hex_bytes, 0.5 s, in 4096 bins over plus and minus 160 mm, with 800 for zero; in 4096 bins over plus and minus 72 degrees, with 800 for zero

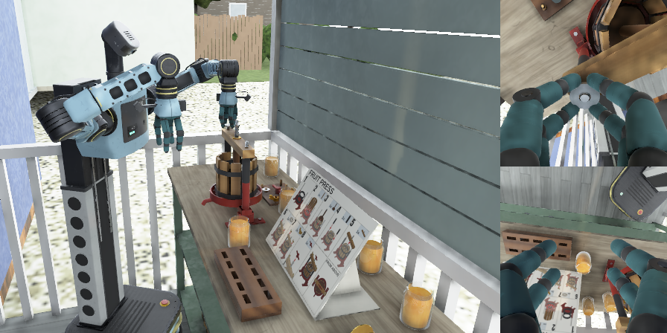R -226 353 1159, 0 100 0, -44 0 90, 57, tips 19 -37 131, 19 37 132, -19 36 131, -19 -36 131. L -79 418 1656, 0 100 0, -21 0 -98, 5, tips 19 11 130, 19 -10 130, -19 -12 130, -19 14 130. Base. Camera 742, 1 34 94, 100 -2 0

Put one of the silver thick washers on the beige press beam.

8008008008008008007DC800800800800800800800800800800800800804801857800800800FFF800800800800800800800800800800800800800800800
